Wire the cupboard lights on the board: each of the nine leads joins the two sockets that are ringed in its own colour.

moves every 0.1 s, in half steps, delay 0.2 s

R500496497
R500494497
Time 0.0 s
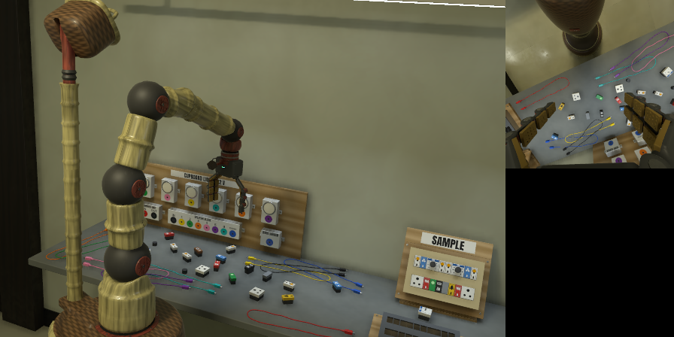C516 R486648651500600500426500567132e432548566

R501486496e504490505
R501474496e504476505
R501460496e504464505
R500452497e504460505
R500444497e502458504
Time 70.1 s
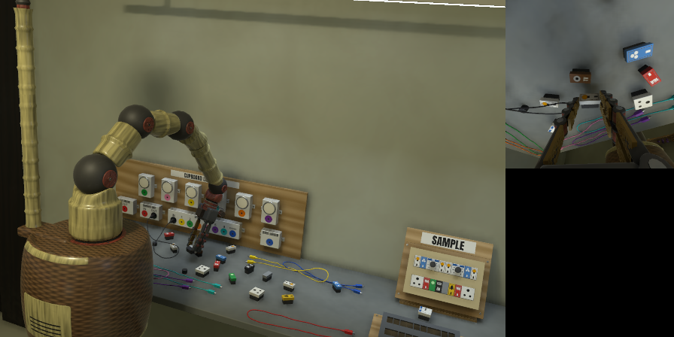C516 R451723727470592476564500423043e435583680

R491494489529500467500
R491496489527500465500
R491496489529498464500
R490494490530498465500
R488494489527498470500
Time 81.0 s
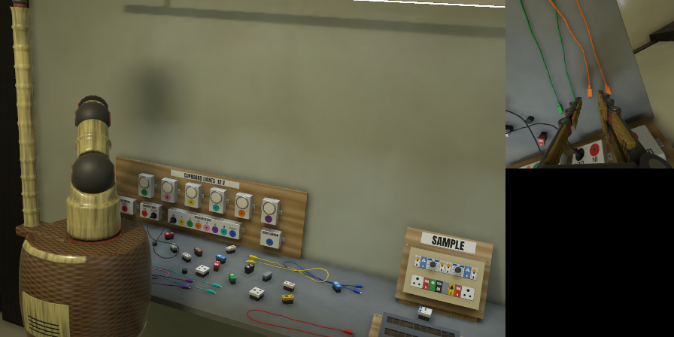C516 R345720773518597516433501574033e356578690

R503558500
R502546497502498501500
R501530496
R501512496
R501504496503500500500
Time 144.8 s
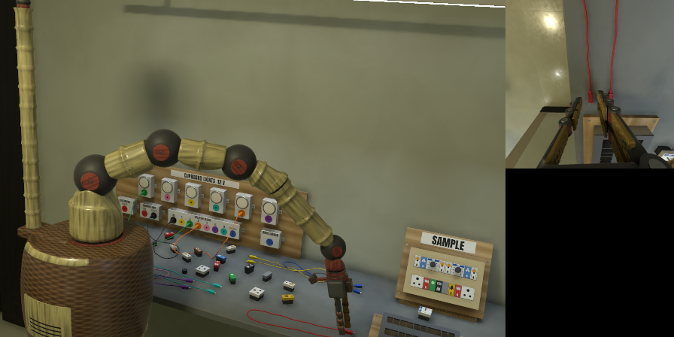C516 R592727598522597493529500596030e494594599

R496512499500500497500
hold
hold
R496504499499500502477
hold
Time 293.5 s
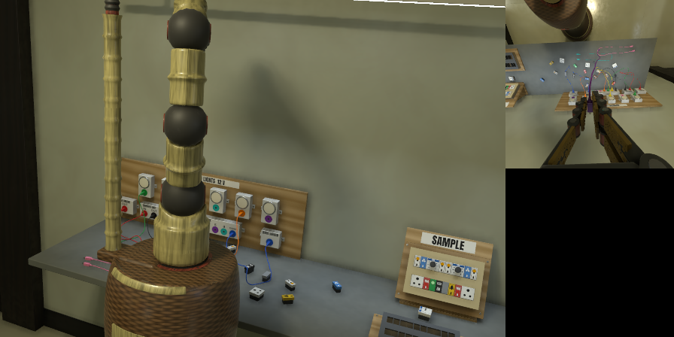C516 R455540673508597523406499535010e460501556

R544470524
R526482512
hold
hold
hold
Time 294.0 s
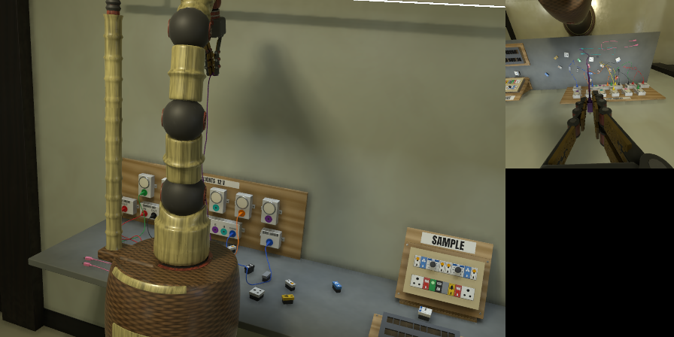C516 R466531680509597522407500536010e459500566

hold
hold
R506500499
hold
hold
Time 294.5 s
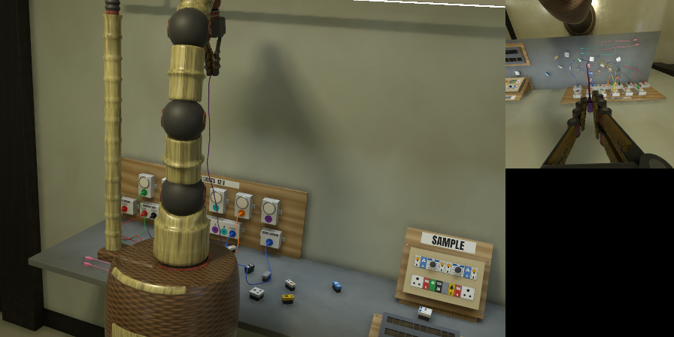C516 R466532680509597523407500536010e459500566

hold
hold
hold
hold
hold
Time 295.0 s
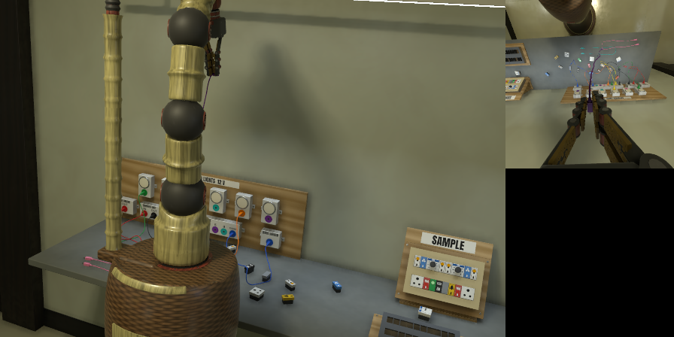C516 R466532680509597523407500536010e459500566

hold
hold
hold
hold
hold
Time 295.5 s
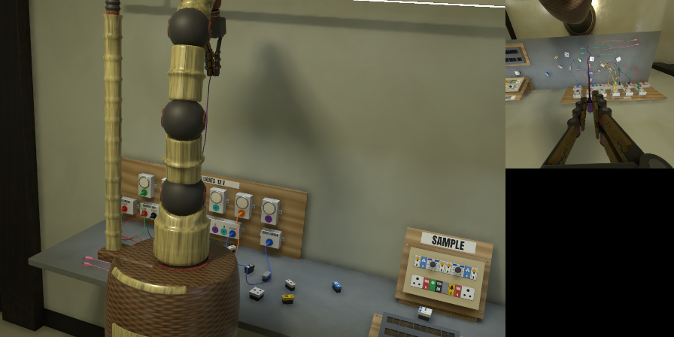C516 R466532680509597523407500536010e459500566

hold
hold
hold
hold
hold
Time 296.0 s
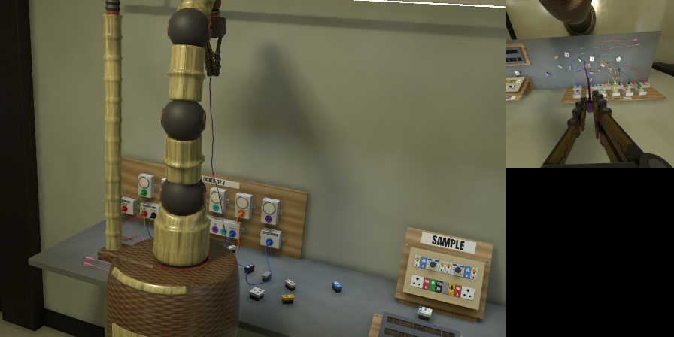C516 R466532680509597523407500536010e459500566

hold
hold
hold
hold
hold
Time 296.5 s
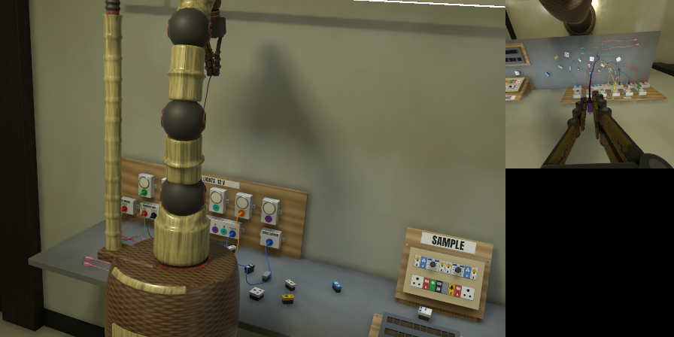C516 R466532680509597523407500536010e459500566

hold
hold
hold
hold
hold
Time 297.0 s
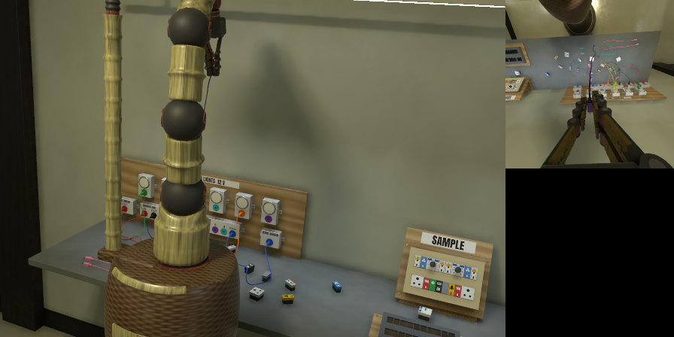C516 R466532680509597523407500536010e459500566

hold
hold
hold
hold
hold
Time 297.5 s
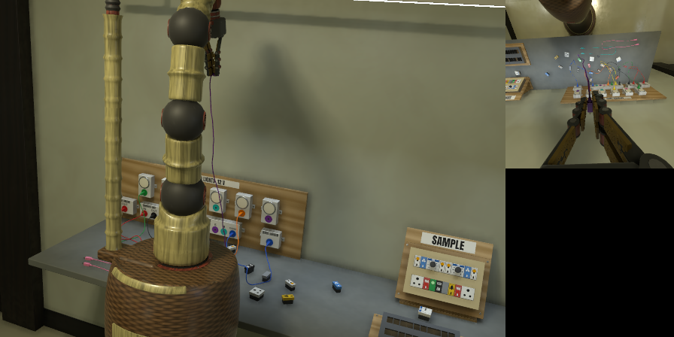C516 R466532680509597523407500536010e459500566

hold
hold
hold
hold
hold
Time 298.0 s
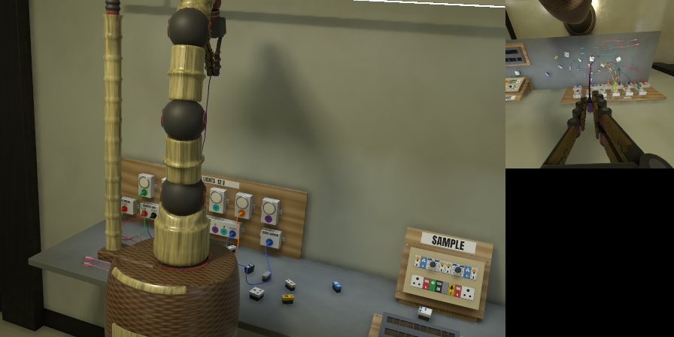C516 R466532680509597523407500536010e459500566

hold
hold
hold
hold
hold
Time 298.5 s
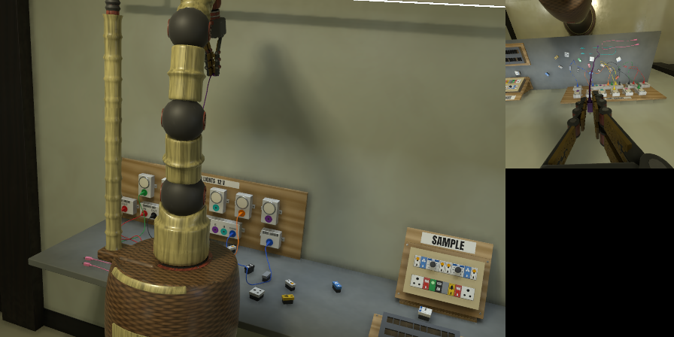C516 R466532680509597523407500536010e459500566

hold
R535494489
R573490481
R606488476
R626488472
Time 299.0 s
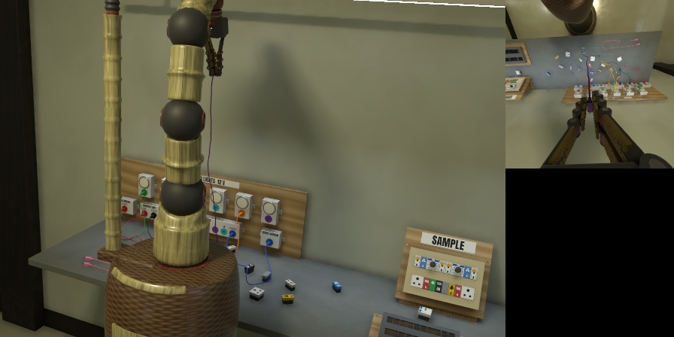C516 R470532679509597523407500536010e459500565

R633490473
R633492473
R630494473
R631494472
R634496471
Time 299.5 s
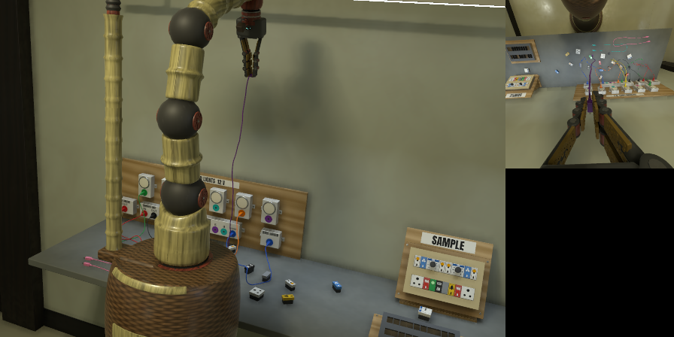C516 R502529673508597523407499536010e459500567

R634498471
R635502474498500499500
R635506474
R635512477
R631518479
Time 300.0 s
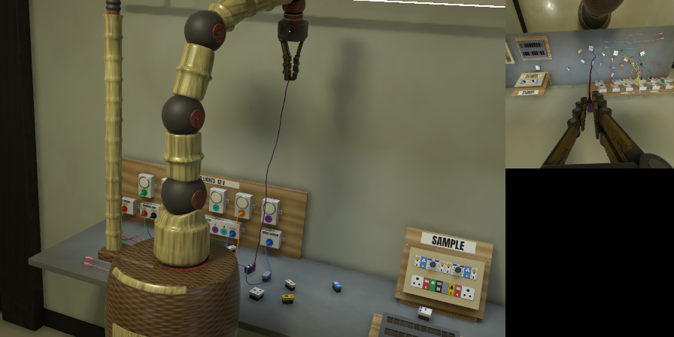C516 R537530667507597523407499535010e467500576

R626532482
R615546487
R583566498
R548582512
R518600530
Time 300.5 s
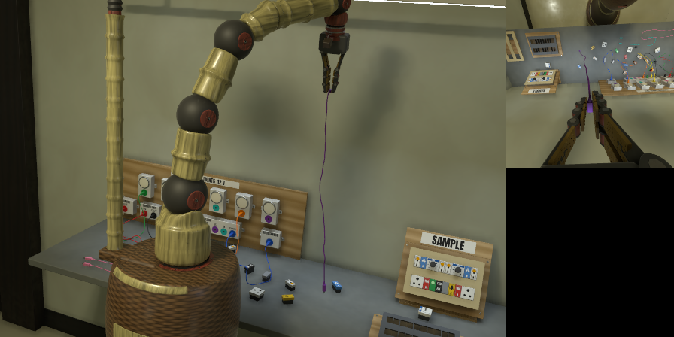C516 R570538664507597522407499536010e485504587

R499608549
R494612567
R497608579
R502602590
R501594597
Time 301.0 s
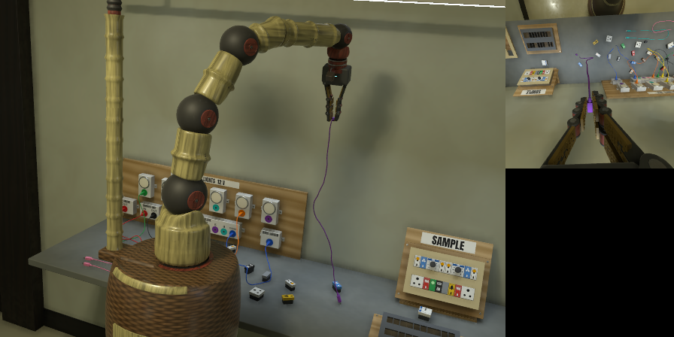C516 R575565675508597522407500536010e489508591

R498586602
R494580604
R490578603
R482584600
R472592591
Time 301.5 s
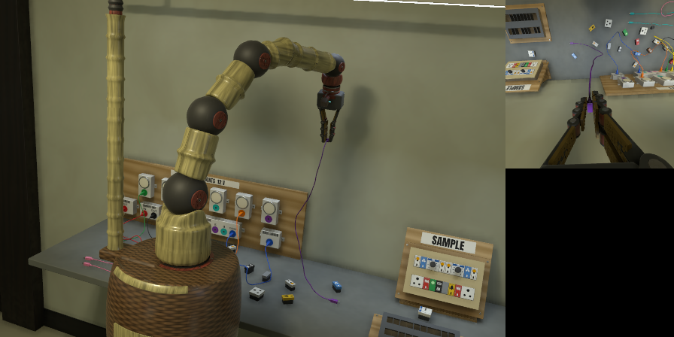C516 R576589701508597521407500536010e498517607

R463600579
R449606564
R439608550
R433610535
R427610526
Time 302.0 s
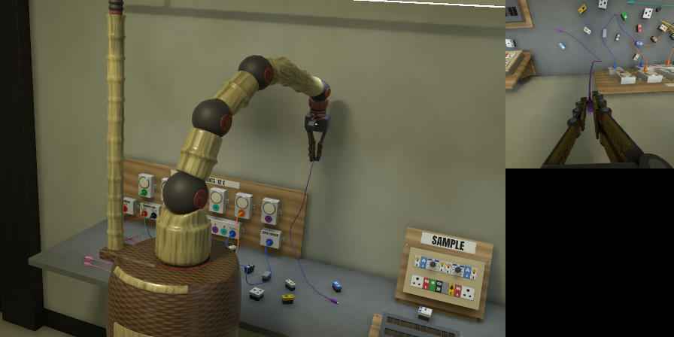C516 R569616722508597522407500536010e502528622

R421610514
R419610503
R418608498
R419606493
R420606494
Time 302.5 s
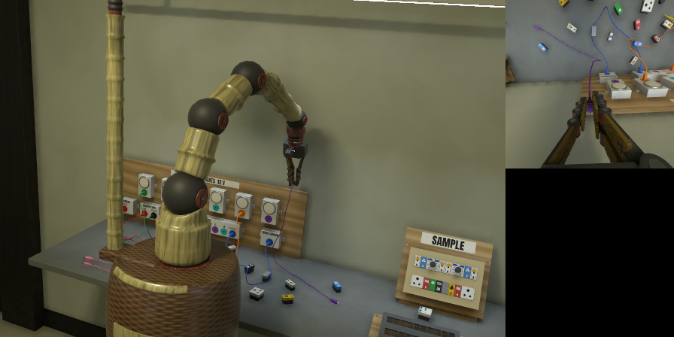C516 R550645727509597522407500536010e497533628

R424608497
R428608505
R434604509
R447594519
R463580527
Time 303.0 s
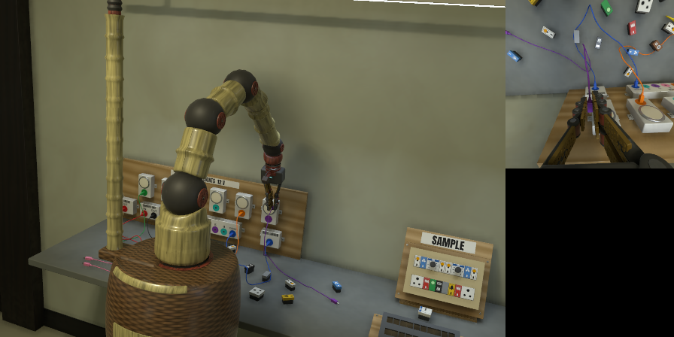C516 R530674728509597522407500536010e491540636

R484556533
R498536530
R506512519
hold
R501494496503500500500
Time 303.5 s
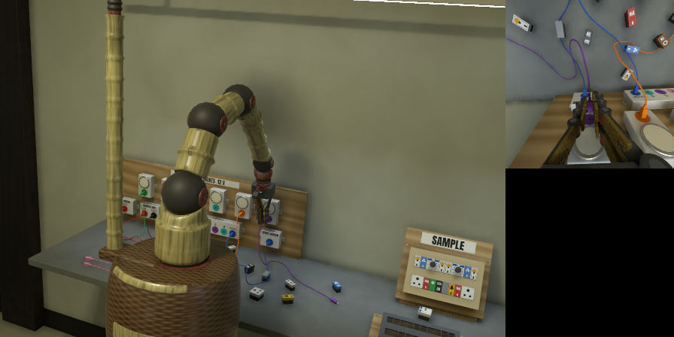C516 R524692736508597522407500536010e490553646

hold
hold
hold
hold
hold
